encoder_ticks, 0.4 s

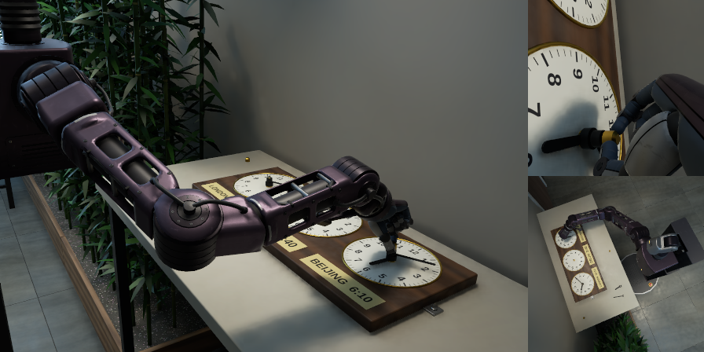R joints 24 62 -12 82 70 -51 -51, 547 -461 49, 34 -36 -87, 79 61 6, 4, tips 16 27 90, 16 48 92, 6 37 54, -8 36 48, -18 35 44. Torso joints 642. Base. Camera -82 -966 474, 52 77 -36, 84 -55 3
2323,2748,1912,2976,2842,1463,1465,4,16,27,90,16,48,92,6,37,54,-8,36,48,-18,35,44,642,0,0,2048

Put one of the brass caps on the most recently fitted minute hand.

2323,2749,1912,2976,2842,1462,1465,10,16,22,91,15,53,91,6,37,54,-9,36,48,-18,35,43,642,0,0,2048
